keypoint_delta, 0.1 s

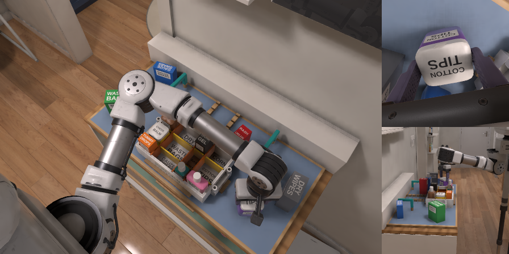R 153 814 231, 0 100 0, -100 0 -1, 70. Base. Camera 908, -2 86 51, 100 3 0

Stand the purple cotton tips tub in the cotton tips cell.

R499500500491501500511501500 B500500500
